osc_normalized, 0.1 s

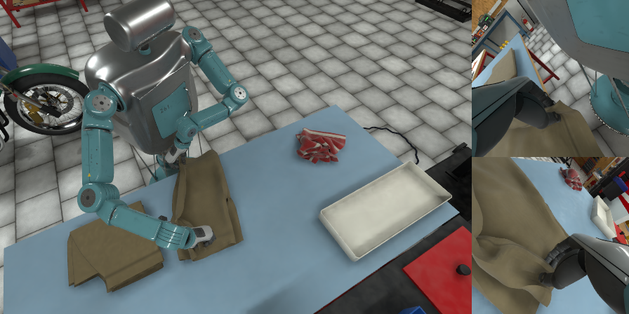R 541 -351 29, -8 -16 -98, 46 87 -18, 20, tips 15 29 124, 21 65 125, 4 64 125. L 249 -124 29, 8 19 -98, 38 90 21, 0, tips 15 -34 125, 22 -48 125, 5 -48 124. Base. Camera 830 -514 956, -35 48 -81, 83 56 -2

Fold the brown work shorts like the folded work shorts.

[0.000, 0.000, 0.000, 0.000, 0.000, 0.000, 0.74, 0.000, 0.007, 0.000, 0.000, -0.009, 0.000, 0.000, -0.009, 0.000, 0.000, 0.000, 0.000, 0.000, 0.000, 0.000, 1.00, 0.000, 0.000, 0.000, 0.000, 0.000, 0.000, 0.000, 0.000, 0.000, 0.000, 0.000, 0.000]
